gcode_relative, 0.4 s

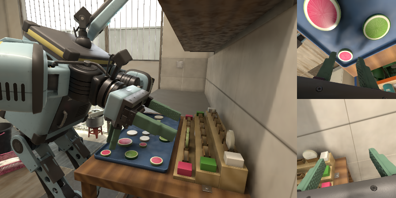R 590 -352 202, 94 1 -34, 0 -100 -1, 90. L 370 -200 48, -21 -18 -96, 62 -78 1, 42. Base. Camera 619 -645 310, -25 94 -21, 96 27 3

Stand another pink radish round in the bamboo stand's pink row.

T2 G91 G1 X-4.6 Y-4.1 Z-5.3 A-0.7 B2.6 C0.7 S41.7
